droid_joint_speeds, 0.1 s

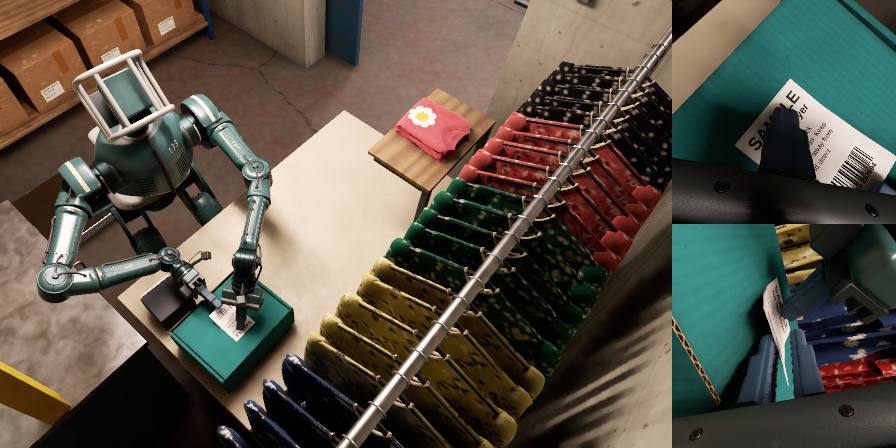R joints 92 41 -113 120 -5 -69 18, 562 -114 137, 97 15 -19, 19 2 98, 13. L joints 92 -1 -91 46 97 -55 -8, 652 -99 129, 35 -47 -81, -80 -60 0, 0. Torso joints 303. Base. Camera 1201 -269 1501, -39 38 -84, 67 75 3

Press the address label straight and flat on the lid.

[0.05, 0.19, 0.02, 0.43, 0.03, -0.23, -0.10, 0.88, 0.00, 0.00, 0.00, 0.00, 0.00, 0.00, 0.00, 1.00, 0.000, 0.000, 0.000, 0.00]
